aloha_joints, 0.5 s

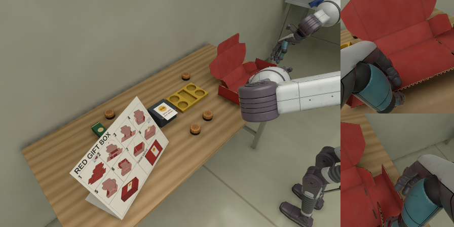R joints 111 56 -111 127 52 -73 137, 600 -168 931, 3 42 -91, 64 -71 -31, 59, tips 22 19 153, 30 98 155, 6 99 155. L joints 97 50 -113 127 19 -58 107, 563 78 839, 0 -26 -97, -100 1 0, 14, tips 21 -41 152, 28 -75 153, 6 -76 153. Torso joints 498. Base. Camera 189 1099 1697, 52 -46 -72, -69 -72 -4
[1.697, 0.881, -1.972, 2.219, 0.332, -1.014, 1.876, 0.12, 0.021, -0.041, 0.152, 0.028, -0.075, 0.153, 0.006, -0.076, 0.153, 1.935, 0.969, -1.933, 2.223, 0.902, -1.282, 2.398, 0.50, 0.022, 0.019, 0.153, 0.030, 0.098, 0.155, 0.006, 0.099, 0.155, 0.498, 0.000, 0.000, 0.000]

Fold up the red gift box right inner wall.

[1.788, 0.906, -1.957, 2.275, 0.434, -1.033, 1.807, 0.26, 0.021, -0.032, 0.153, 0.030, -0.086, 0.155, 0.006, -0.085, 0.155, 1.946, 0.977, -1.997, 2.297, 0.658, -1.265, 2.345, 0.39, 0.021, 0.024, 0.154, 0.030, 0.090, 0.155, 0.006, 0.092, 0.154, 0.497, 0.000, 0.000, 0.000]
